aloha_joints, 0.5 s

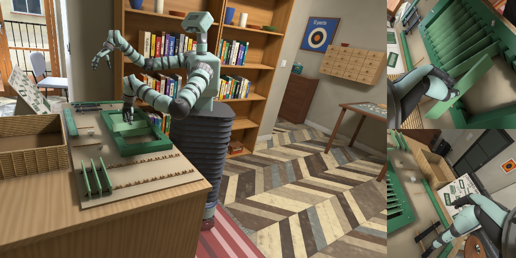R joints 77 17 -16 71 84 -113 32, 613 -24 301, 0 0 -100, 70 72 0, 81, tips 13 -10 103, 18 89 104, 3 90 105. L joints 31 66 -24 117 105 -114 32, 400 328 112, -28 43 -86, -60 63 50, 1, tips 12 -33 104, 20 -47 106, 5 -47 105. Torso joints 255. Base. Camera 261 1429 600, -15 -90 -40, -99 11 13
[0.549, 1.152, -0.416, 2.037, 1.839, -1.987, 0.553, 0.01, 0.012, -0.033, 0.104, 0.020, -0.047, 0.106, 0.005, -0.047, 0.105, 1.347, 0.296, -0.285, 1.234, 1.471, -1.970, 0.560, 1.00, 0.013, -0.010, 0.103, 0.018, 0.089, 0.104, 0.003, 0.090, 0.105, 0.255, 0.000, 0.000, 0.000]

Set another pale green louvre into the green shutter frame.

[0.784, 0.970, -0.751, 2.023, 1.941, -2.199, 0.649, 0.00, 0.013, -0.046, 0.100, 0.019, -0.038, 0.103, 0.004, -0.040, 0.102, 1.345, 0.294, -0.287, 1.236, 1.469, -1.968, 0.561, 1.00, 0.013, -0.010, 0.103, 0.018, 0.089, 0.104, 0.003, 0.090, 0.105, 0.256, 0.000, 0.000, 0.000]
